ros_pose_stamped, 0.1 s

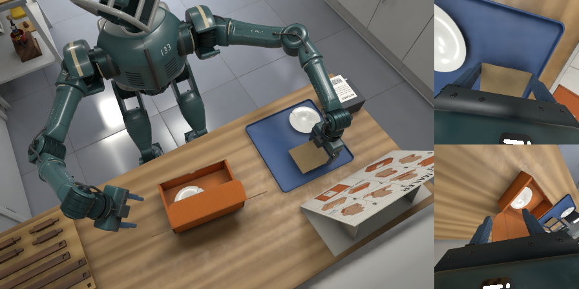R 572 -185 197, 0 42 -91, -80 55 26, 65. L 536 475 33, 0 -1 -100, 100 8 0, 99. Base. Camera 910 -34 1121, -44 14 -89, 36 93 -3
right_pose: {position: {x: 0.5718, y: -0.1846, z: 0.1972}, orientation: {x: -0.434, y: 0.875, z: 0.194, w: 0.097}}
right_gripper: {position: 0.0649}
left_pose: {position: {x: 0.5359, y: 0.4751, z: 0.0331}, orientation: {x: 0.679, y: 0.734, z: -0.005, w: 0.002}}
left_gripper: {position: 0.0994}
base: {forward: 0.0000, left: 0.0000, turn_left: 0.000}

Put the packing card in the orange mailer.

right_pose: {position: {x: 0.5718, y: -0.1847, z: 0.1974}, orientation: {x: -0.434, y: 0.875, z: 0.194, w: 0.097}}
left_pose: {position: {x: 0.5340, y: 0.4701, z: 0.0710}, orientation: {x: 0.679, y: 0.734, z: -0.005, w: 0.002}}
left_gripper: {position: 0.0957}
base: {forward: -0.0001, left: 0.0000, turn_left: 0.000}
